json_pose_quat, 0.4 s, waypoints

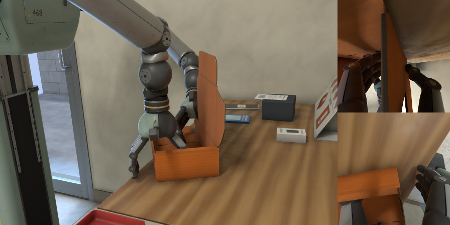R 493 -108 788, -1 -2 -100, -93 -37 2, 101, tips 0 -60 146, 23 60 147, 0 59 147, -23 60 147. L 515 110 800, 21 -81 -55, 98 17 13, 53, tips 0 35 145, 23 -35 146, 0 -36 146, -23 -36 146. Base. Camera 792 -760 1135, -36 89 -28, 93 37 -5
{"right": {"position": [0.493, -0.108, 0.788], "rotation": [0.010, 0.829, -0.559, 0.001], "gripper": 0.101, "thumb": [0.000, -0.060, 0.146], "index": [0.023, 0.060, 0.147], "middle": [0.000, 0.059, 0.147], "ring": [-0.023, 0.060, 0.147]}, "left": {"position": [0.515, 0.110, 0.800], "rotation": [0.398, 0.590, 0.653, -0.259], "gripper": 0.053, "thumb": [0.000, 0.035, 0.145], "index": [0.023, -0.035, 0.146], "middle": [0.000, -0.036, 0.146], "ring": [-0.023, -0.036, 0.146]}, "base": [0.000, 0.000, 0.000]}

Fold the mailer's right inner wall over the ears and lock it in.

{"right": {"position": [0.505, -0.132, 0.792], "rotation": [0.003, 0.920, -0.392, 0.000], "gripper": 0.108, "thumb": [0.000, -0.066, 0.144]}, "left": {"position": [0.509, 0.109, 0.783], "rotation": [0.395, 0.596, 0.651, -0.254], "gripper": 0.037, "thumb": [0.000, 0.026, 0.144], "index": [0.023, -0.043, 0.148], "middle": [0.000, -0.036, 0.147], "ring": [-0.023, -0.036, 0.147]}}
